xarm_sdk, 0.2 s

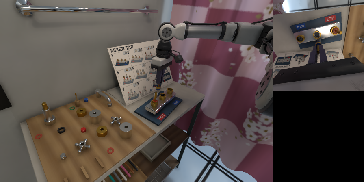R 664 -81 143, -1 0 -100, -30 95 0, 9. Base. Camera 232 351 451, 70 -49 -53, -54 -84 5
arm.set_servo_cartesian([664.5, -81.3, 142.5, 179.9, -0.6, -162.4])
arm.set_gripper_position(67)
base.move(0.0, 0.0, 0.0)

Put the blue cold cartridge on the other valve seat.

arm.set_servo_cartesian([658.4, -130.6, 143.5, 180.0, -0.7, -162.5])
arm.set_gripper_position(0)
base.move(-0.1, 0.0, 0.0)
